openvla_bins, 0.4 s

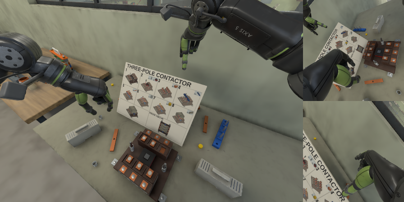R 133 -173 480, 0 72 69, 9 -69 72, 72, tips 15 -12 123, 15 106 124, 6 44 74, -10 40 66, -22 39 60. L -168 30 377, 0 71 70, -95 21 -22, 18, tips 15 -24 125, 15 -70 126, 7 -43 74, -10 -40 66, -21 -39 59. Base. Camera 535, 0 -72 -70

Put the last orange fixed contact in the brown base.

124 128 128 128 128 128 191 128 128 128 128 128 128 128 128 128 128 128 128 128 128 128 125 128 129 128 128 128 49 128 128 128 128 128 128 128 128 128 128 128 128 128 128 128 128 128 128
